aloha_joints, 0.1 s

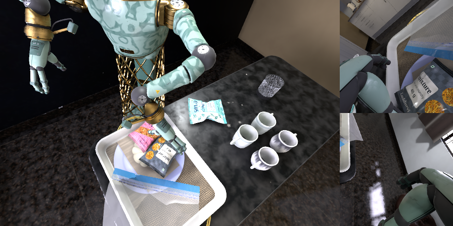R joints 143 43 51 128 82 61 -97, 389 -136 237, 0 0 -100, 100 0 0, 81, tips 13 -10 103, 18 89 104, 3 90 105. L joints 89 37 74 91 -122 -96 126, 456 242 90, 1 1 -100, -36 -93 -1, 81, tips 12 28 93, 18 -106 94, 3 -106 94. Torso joints 648. Camera 694 271 640, -55 -6 -83, -20 98 6
[1.552, 0.639, 1.299, 1.582, -2.135, -1.672, 2.208, 1.00, 0.012, 0.028, 0.093, 0.018, -0.106, 0.094, 0.003, -0.106, 0.094, 2.505, 0.745, 0.892, 2.238, 1.434, 1.066, -1.685, 1.00, 0.013, -0.010, 0.103, 0.018, 0.089, 0.104, 0.003, 0.090, 0.105, 0.648]

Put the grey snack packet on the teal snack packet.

[1.486, 0.588, 1.261, 1.493, -2.173, -1.586, 2.215, 1.00, 0.012, 0.022, 0.098, 0.018, -0.104, 0.095, 0.003, -0.105, 0.094, 2.504, 0.744, 0.892, 2.237, 1.434, 1.066, -1.686, 1.00, 0.013, -0.010, 0.103, 0.018, 0.089, 0.104, 0.003, 0.090, 0.105, 0.648]
